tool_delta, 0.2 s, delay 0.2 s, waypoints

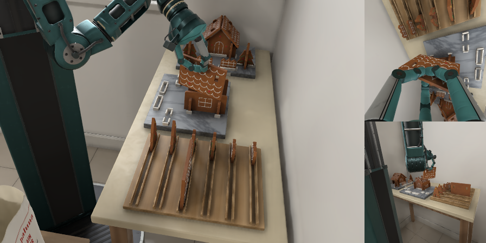R 73 442 799, 42 91 -3, -50 26 83, 3, tips 0 -7 150, 6 4 149, -13 8 152. Base. Camera 658, 3 62 78, 100 -5 0

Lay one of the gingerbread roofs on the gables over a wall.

R480521496537542441497t500512493i486491489m522487486 B500500500
